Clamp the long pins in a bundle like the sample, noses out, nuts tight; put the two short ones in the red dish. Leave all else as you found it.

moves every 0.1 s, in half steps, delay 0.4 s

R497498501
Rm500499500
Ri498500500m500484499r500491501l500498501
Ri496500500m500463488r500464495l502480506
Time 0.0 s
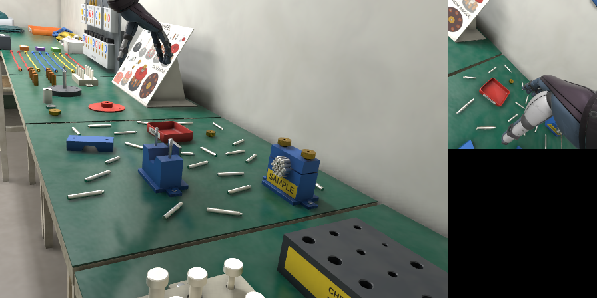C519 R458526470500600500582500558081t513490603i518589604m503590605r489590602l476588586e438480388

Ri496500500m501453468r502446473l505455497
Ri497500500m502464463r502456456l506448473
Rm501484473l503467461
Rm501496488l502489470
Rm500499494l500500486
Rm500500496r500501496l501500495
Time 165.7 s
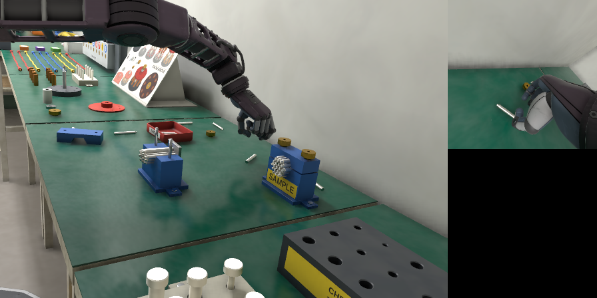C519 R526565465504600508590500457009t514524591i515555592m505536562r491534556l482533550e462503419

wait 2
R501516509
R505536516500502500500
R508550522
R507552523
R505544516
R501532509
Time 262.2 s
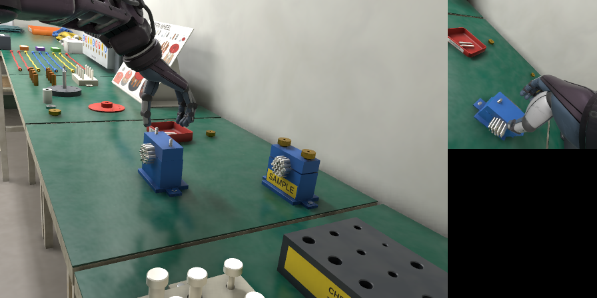C519 R478547424500600500584500554052t512507604i517571605m503572605r490572602l476573592e440497346

R497500501
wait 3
B504500500
B515499500
B531497500
R506504506 B545496500
B553495500
B556495500
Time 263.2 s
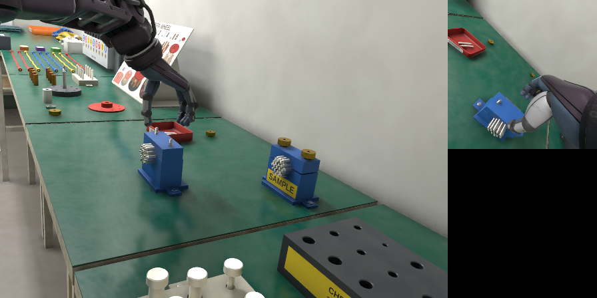C519 R479547424500600500584500554052t512507604i517571605m503572605r490572602l476573592e441497346

B553495500
B545496499
B532498499
B516499500
hold
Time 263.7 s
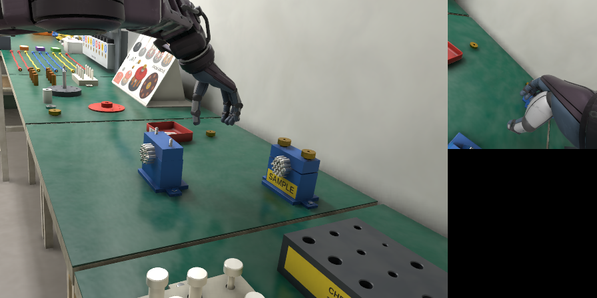C519 R503548438500600500584500554052t512507604i517571605m503572605r490572602l476573592e461497358

hold
hold
hold
hold
hold
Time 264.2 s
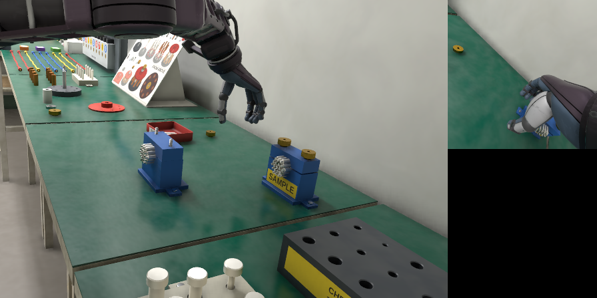C519 R512547443500600500584500554052t512507604i517571605m503572605r490572602l476573592e474497365

hold
R508502503500502500500
R521506507500506500500
R540512511500516500500
R556518517500526500500
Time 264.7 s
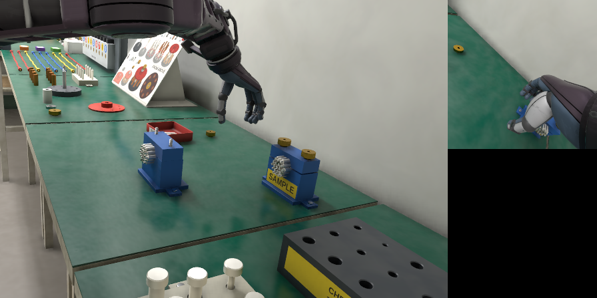C519 R512547443500600500584500554052t512507604i517571605m503572605r490572602l476573592e474497366

R575524521501538498500
R587528523501548498500
R591528524499552497500e522510592
R585528522499548497500e517510594
R571526520501538498500
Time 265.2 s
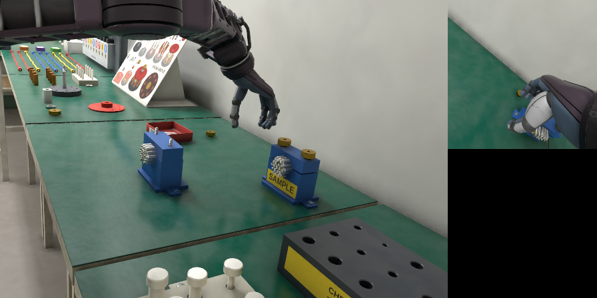C519 R521550446499600500591501542052t512507604i517571605m503572605r490572602l476573592e476497371

R558522515501528498500
R537518510501516498500
R517512506
R506506502
R502502501
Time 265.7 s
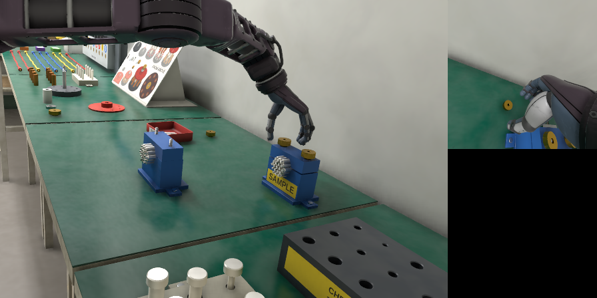C519 R542557451499600500600501506052t512507604i517571605m503572605r490572602l476573592e481500392

R499502502
hold
R497500501500502500500
hold
hold
